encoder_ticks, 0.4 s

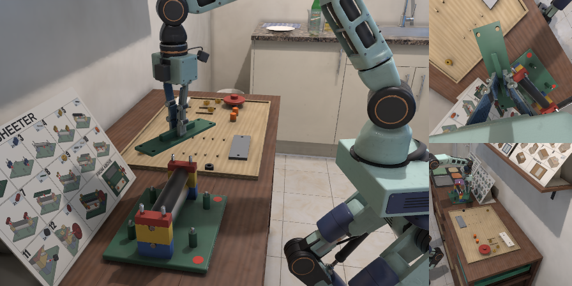R joints 27 29 32 83 -16 72 -39, 561 -38 181, 0 1 -100, -72 70 0, 13. Torso joints 240. Base. Camera 550 827 548, -8 -90 -44, -100 10 -1
2350,2381,2416,2990,1871,2871,1608,13,240,0,0,2048

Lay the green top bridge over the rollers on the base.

2247,2407,2458,2926,1845,2918,1559,0,240,0,0,2048
